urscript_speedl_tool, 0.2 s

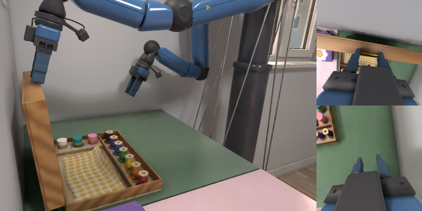R -116 263 1076, -40 89 -21, -47 0 88, 38. L -298 116 599, -24 96 -13, -47 0 88, 50. Base. Camera 410, 1 29 96, 100 -5 0

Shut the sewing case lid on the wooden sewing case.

speedl(in_tool([0.000, 0.000, 0.000, 0.00, 0.00, 0.00]), a=5) # right
rq_move(151) # right
speedl(in_tool([-0.055, 0.000, -0.021, 0.00, 0.07, 0.00]), a=5) # left
rq_move(147) # left
set_base([0.000, 0.000, 0.00])
